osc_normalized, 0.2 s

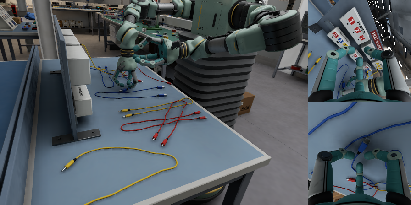R 546 31 16, -1 -1 -100, 40 -92 0, 26, tips 0 -21 133, 18 10 132, -18 11 133. L 572 217 215, 98 -14 -10, 10 -1 99, 26, tips 0 21 147, 18 -11 147, -19 -11 147. Base. Camera 827 859 384, -41 -79 -46, -90 43 8

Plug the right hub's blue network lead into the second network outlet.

[0.039, 0.023, -0.052, 0.010, -0.009, 0.012, 0.63, 0.000, 0.000, 0.000, 0.000, 0.000, 0.000, 0.000, 0.000, 0.000, 0.001, 0.002, -0.001, 0.000, 0.000, 0.000, 0.63, 0.000, 0.000, 0.000, 0.000, 0.000, 0.000, 0.000, 0.000, 0.000, 0.000, 0.000, 0.000]
